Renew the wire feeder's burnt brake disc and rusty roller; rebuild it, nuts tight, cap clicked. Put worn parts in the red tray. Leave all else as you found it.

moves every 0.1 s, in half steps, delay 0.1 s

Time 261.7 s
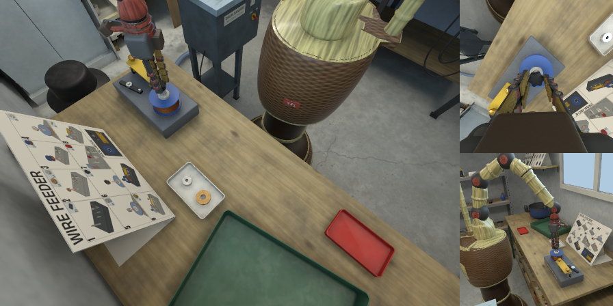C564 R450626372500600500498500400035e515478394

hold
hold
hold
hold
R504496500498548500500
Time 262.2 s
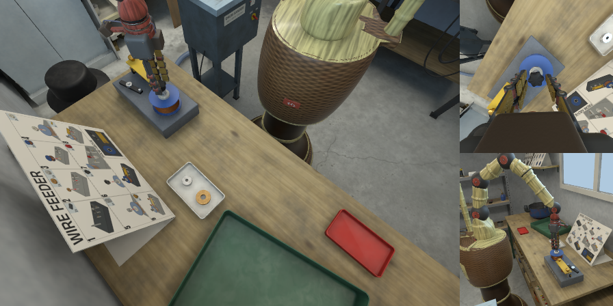C564 R450626372500600500498500400044e515478394

R504496500498594502500
R504496502500620500500
R502496502500622500500
R500496500498622500500
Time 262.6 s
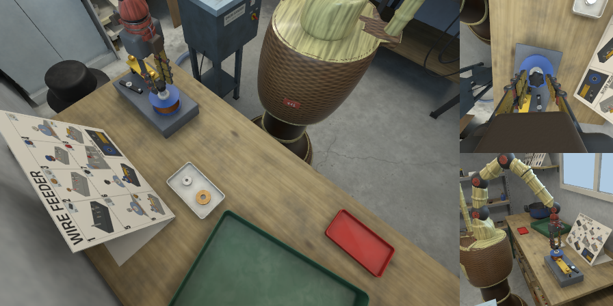C564 R450626372500600500449500414044e516478394

R502496500498622500500
R502496502500622500500
R504496502500622500500
R502496500500622500500
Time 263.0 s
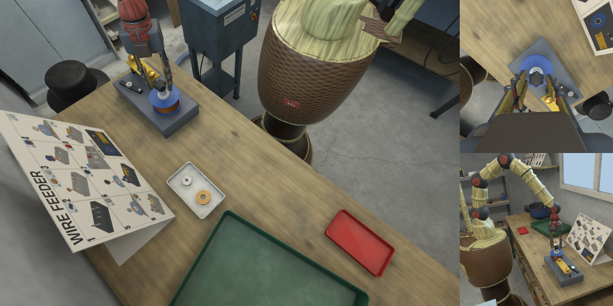C564 R450626373500600500400500493044e515478395

R504496500498624500500
R502496502498624500500
R504498502498622500500
R502496502500622500500
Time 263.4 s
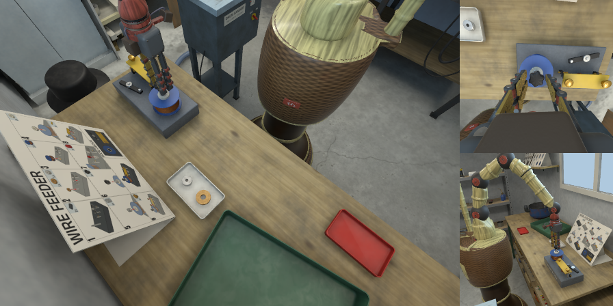C564 R450626373500600500430500571044e516478395

R504496500500622500500
R502496500500622500500
R504498500498622500500
R504496502498622500500
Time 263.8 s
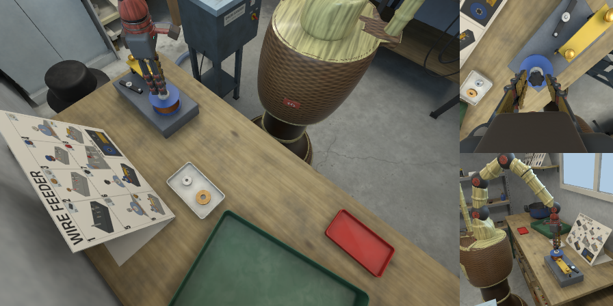C564 R450626373500600500507500600044e516478394

R504496502498622500500
R504496500500622500500
R502498500500622500500
R502496498498622500500
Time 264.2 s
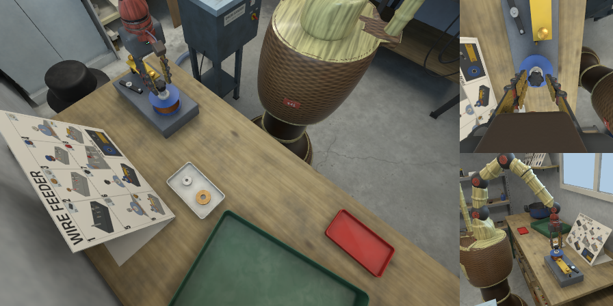C564 R450626373500600500580500560044e516478395

R502496500498622502500
R504496500498622500500
R504496500500622500500
R502496500500624500500
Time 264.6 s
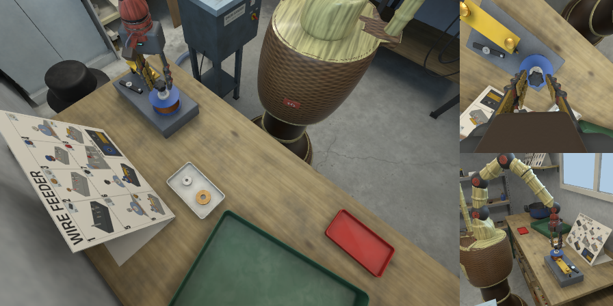C564 R450626372500600500598500480044e516478395

R502496500500616500479
R502498500498580500500
R502496502500538502500
R502496502500512502500
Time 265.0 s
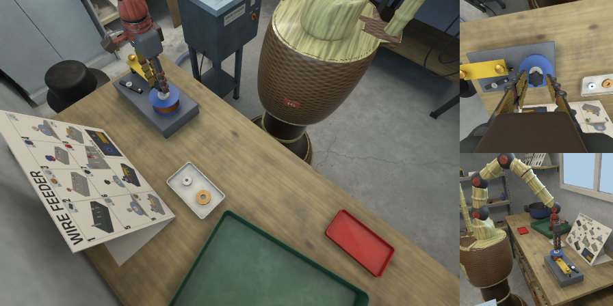C564 R450626372500600500566500425043e516478394

R504496500
hold
hold
hold
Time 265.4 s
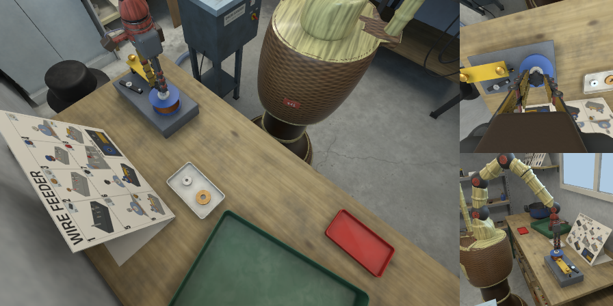C564 R450626372499600500562500421033e516478394

hold
hold
R504496500500452500500
R504496500500404500500
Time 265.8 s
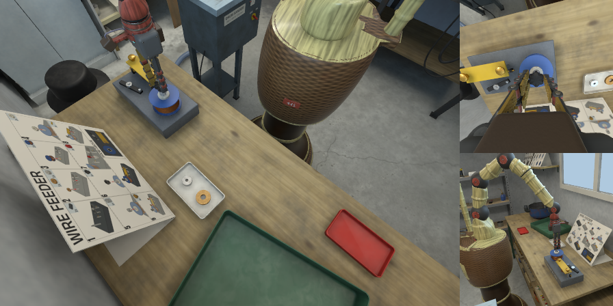C564 R450626372499600500563500422032e516478394

R504496500502378500500
R504496500502378500500
R504496500502378500500
R504496500502378500500
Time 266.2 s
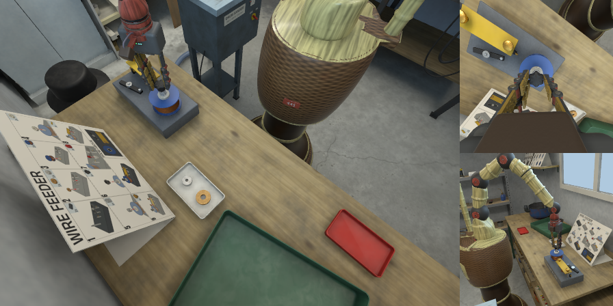C564 R450626373500600500600500494032e516478395

R504496500502378500500
R502496500502378500500
R502496500500376500500
R502496500500376500500
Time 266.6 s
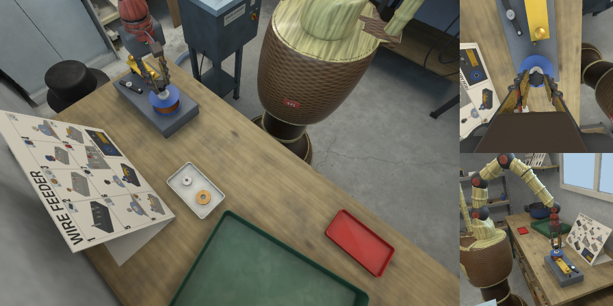C564 R450626373500600500571500571032e516478394

R502496500502378500500
R502496500502378500500
R502496500502378502500
R502496500502378502500
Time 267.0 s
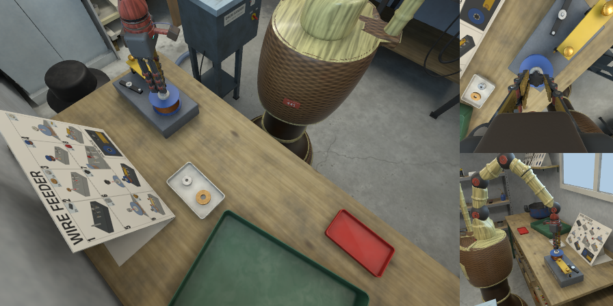C564 R450626373500600500493500600032e516478395

R502496500502378500500
R502496500502376500500
R502496500502376502500
R504496500502378502500
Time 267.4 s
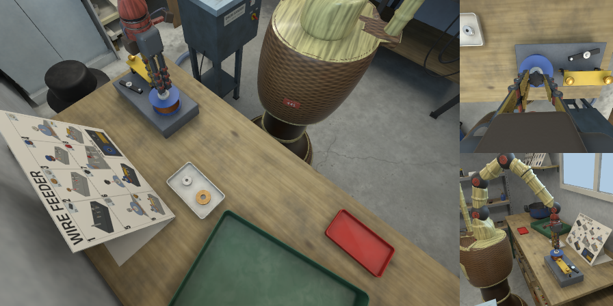C564 R450626373500600499420501560032e515478395

R504496500502378502500
R504496500502378502500
R504496500502376502500
R504496500502376504500
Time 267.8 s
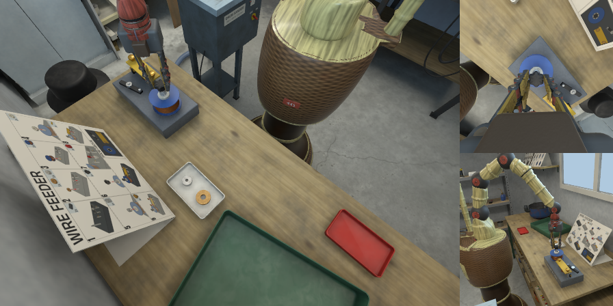C564 R450626373501600499402501479032e515478395

R504496500502378504500
R504496500500378502500
R504496500500378502500
R504496500500384502511
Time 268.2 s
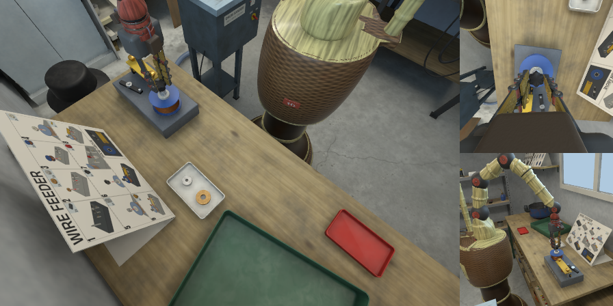C564 R450626372500600500452500412032e516478394

R504496500500420500500
R504496500500460500500
hold
hold
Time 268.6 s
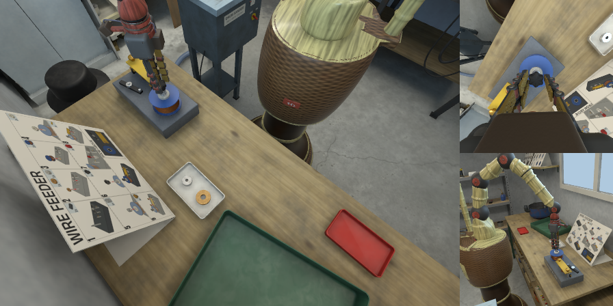C564 R450626372500600500498500400040e516478394

hold
hold
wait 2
R502496500498546500500
R502496500498594500500
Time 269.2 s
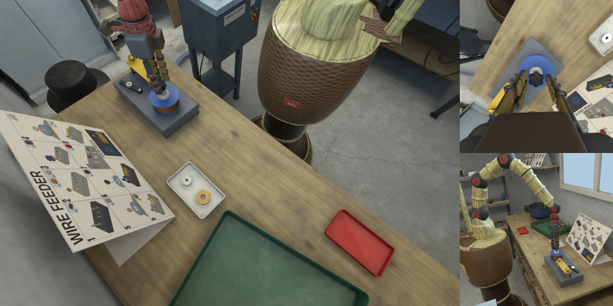C564 R450626372500600500498500400044e516478394

R502496502498622500500
R502498502500622500500
R502498502500622500500
R502496500500622500500
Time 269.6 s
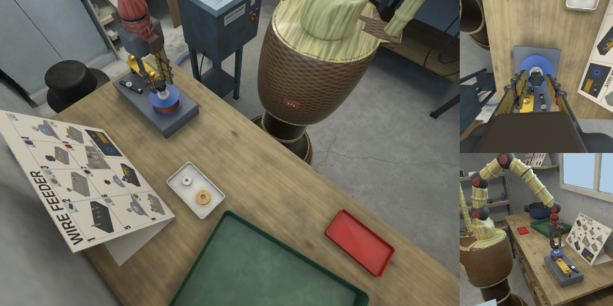C564 R450626372500600500431500427044e516478395

R502496500500622500500
R502496500498622500500
R504496502498622500500
R504496502500624500500
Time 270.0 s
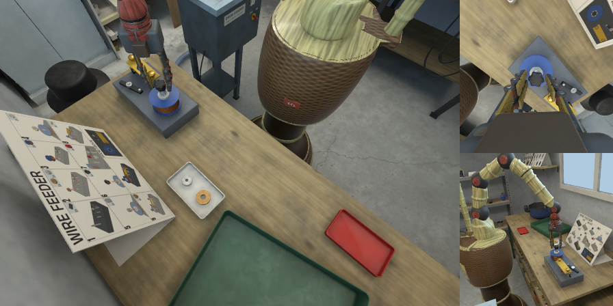C564 R450626372500600500400500503044e516478394

R504496502500622500500
R502498500500622500500
R502496502498622500500
R502496502498622500500
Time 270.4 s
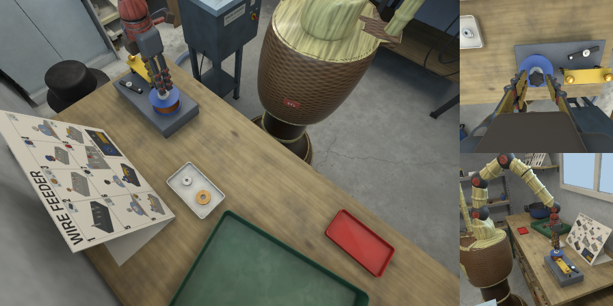C564 R450626373500600500437500578044e516478395

R504496502498622500500
R504496500500622500500
R504496500500622500500
R502496498500622500500
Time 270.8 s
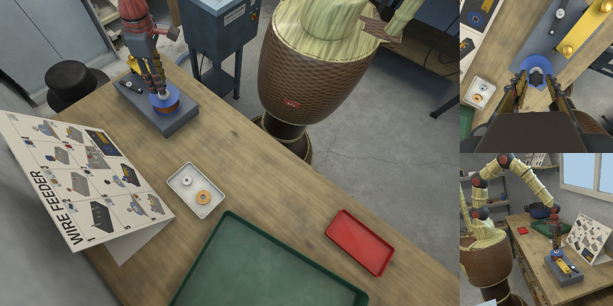C564 R450626373500600500517500598044e516478395

R504498500498624500500
R504496500498624500500
R504496502498622500500
R502496500500622500500
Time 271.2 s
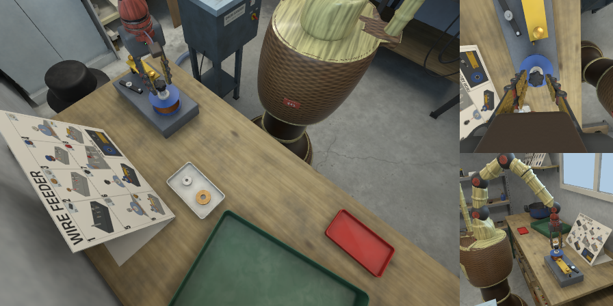C564 R450626373500600500586500551044e516478395

R502498500500622500500
R502496498500622502500
R502496500498622502500
R504496500498616500480
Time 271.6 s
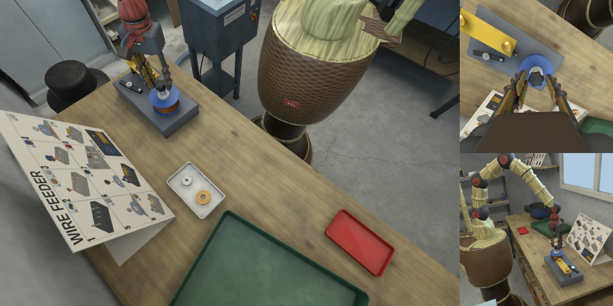C564 R450626372500600500595500469044e516478394

R504496502498580500500
R502496500500538500500
hold
R502498500500502500500
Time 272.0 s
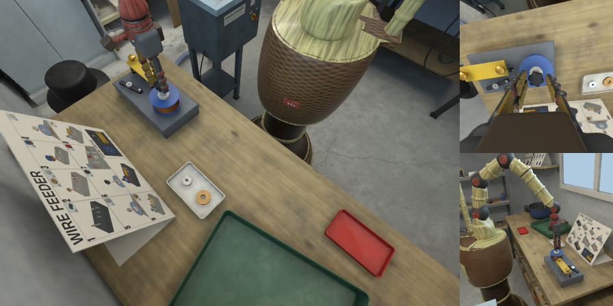C564 R450626372500600499563500422042e516478395

hold
hold
hold
hold
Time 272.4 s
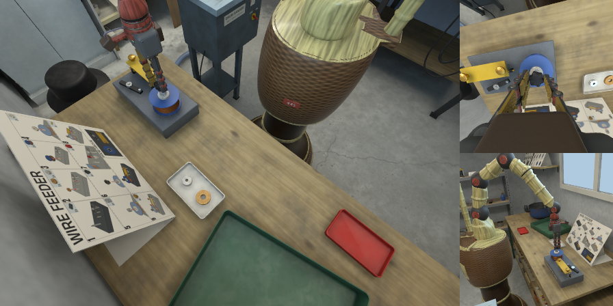C564 R450626373500600500562500422033e516478395

R504496500500452500500
R504496500500404500500
R504496500502376500500
R504496500502374500500
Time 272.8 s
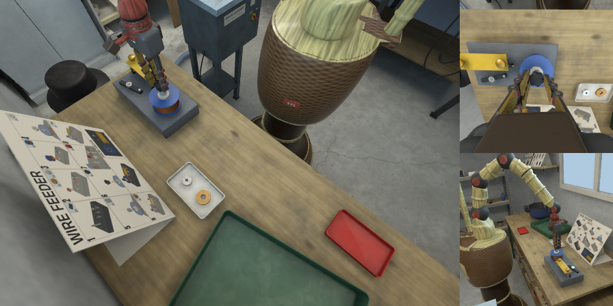C564 R450626373500600500583500444033e516478395

R504496500502374500500
R504496500500374502500
R504496500500374502500
R504496500502374502500
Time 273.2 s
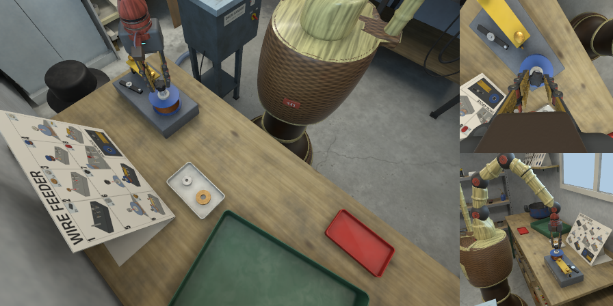C564 R450626373500600500596500527033e516478395

R504496502502374502500
R504496502500374500500
R504496502500376500500
R502496502502376500500
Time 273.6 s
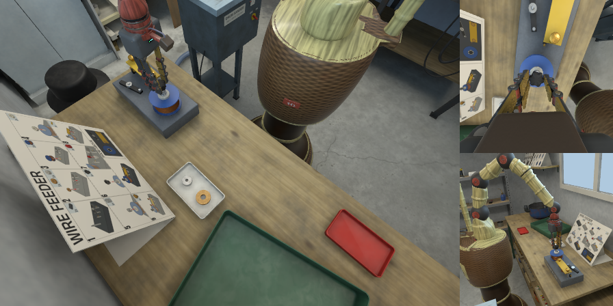C564 R450626373500600500540500592033e516478395

R502496502502376500500
R502496502502374500500
R502496500502374500500
R502496500502374502500
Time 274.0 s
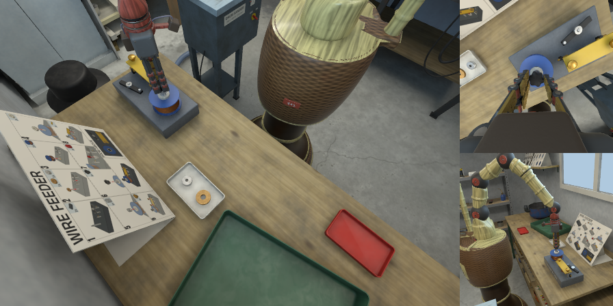C564 R450626373500600499456501590033e516478395

R502496500502376502500
R502496500502376502500
R502496500502374502500
R502496500502382502500
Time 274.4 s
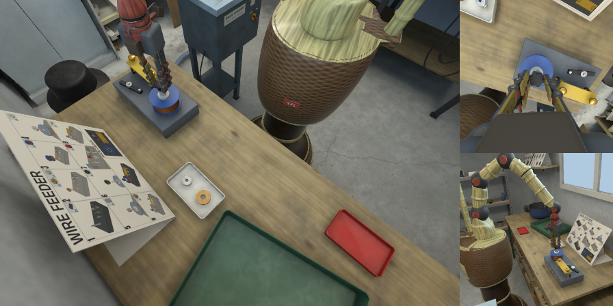C564 R450626373501600499403501525033e516478395

R502494500502418502500
R502492500502460502500
R502492500500488502500
hold
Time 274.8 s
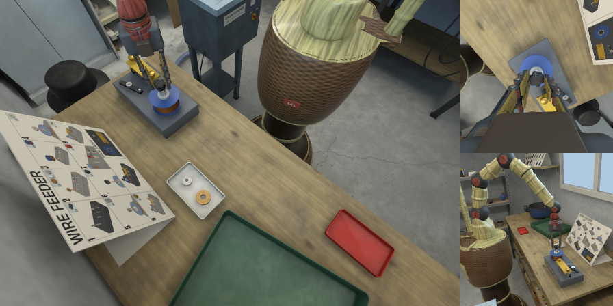C564 R450625372500600500406500466033e516478394

hold
R500480500500506500500
R492466497500514500500
R465464486500528500500
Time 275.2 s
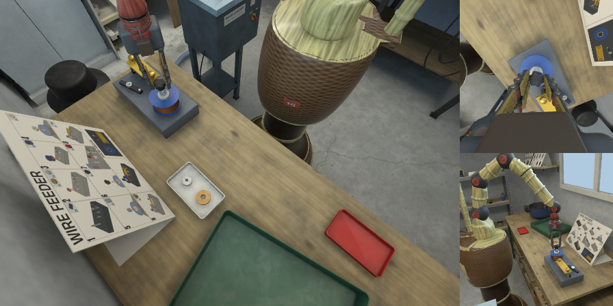C564 R450624372500600500406500466033e516477395

R437480473500542500500
R410512459500556500500
R400544456498564500500
R412580462498568502500
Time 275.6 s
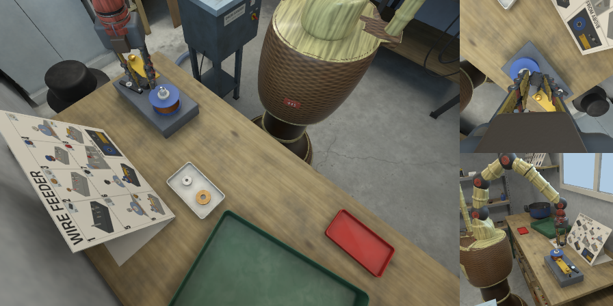C564 R438621367500600500400500493033e511481392

R429600470498570504500
R456616481500568504500
R471620489500564504500
R487612494498558504500
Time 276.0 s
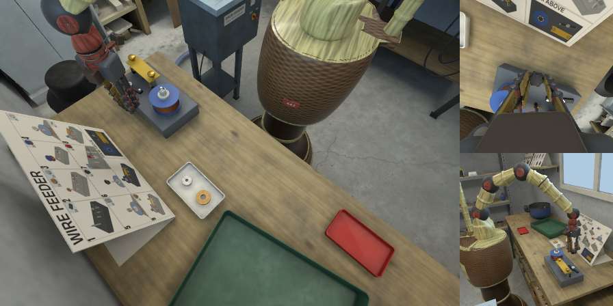C564 R422640361501600500408501539033e495499386

R496594498498550504500
R502564500498532502500
R504538502500516502500
R502514502
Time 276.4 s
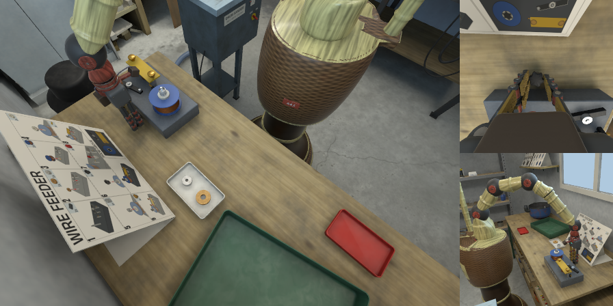C564 R420660359501600500427501568033e487513383

hold
hold
R504500500500500500513
hold
hold
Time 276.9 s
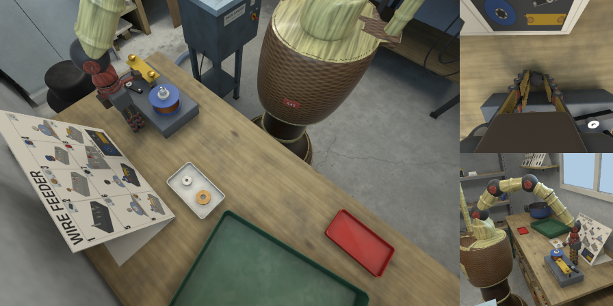C564 R420662360500600500428500570033e487514383

hold
hold
hold
hold
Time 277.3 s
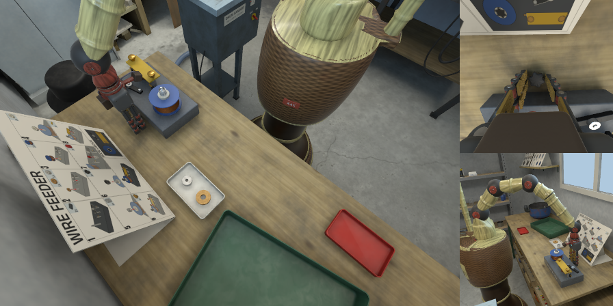C564 R420663359500600500428500570046e487515383

hold
hold
hold
R502476500
R502450502500500500488
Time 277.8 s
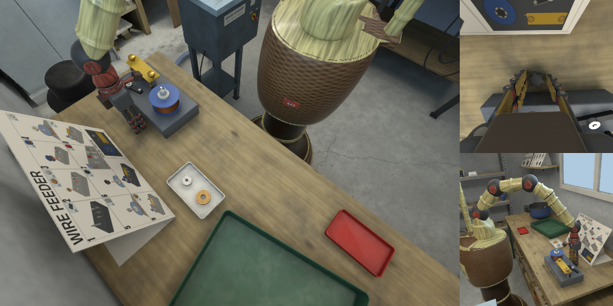C564 R420662360500600500428500570046e487515383

R506414503
R515390508
R529374511
R546372521
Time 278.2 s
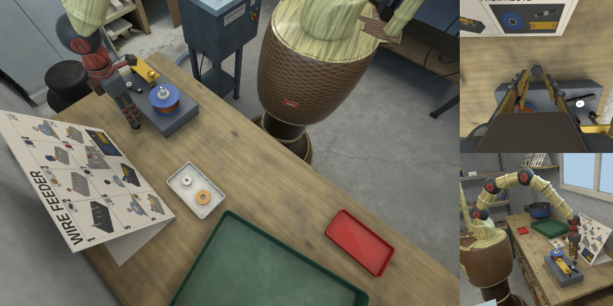C564 R421645360499600500428500570036e492504385

R571386532
R588402540
R602432544
R602458544
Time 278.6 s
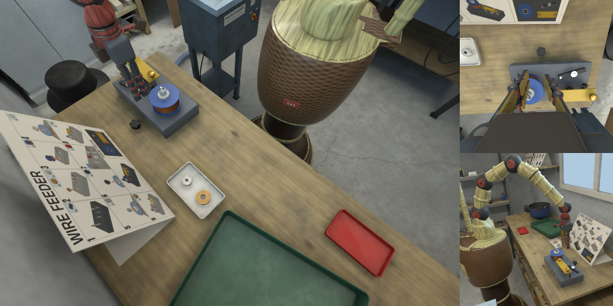C564 R433626366499600499428500570034e507484391

R580492535
R550512522
R523518511
hold
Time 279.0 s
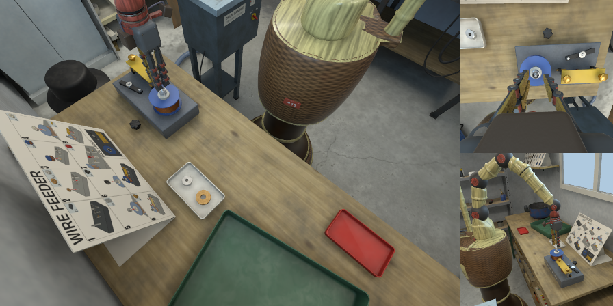C564 R449623372499600500428500570034e517476395

hold
hold
hold
hold
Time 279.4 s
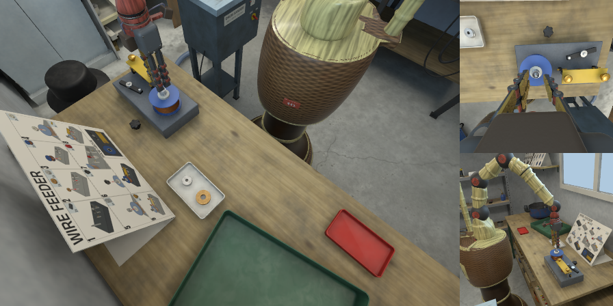C564 R449623373500600500428500570034e517477395

R504518500
R504536500
R504546502
R500538500500500502482
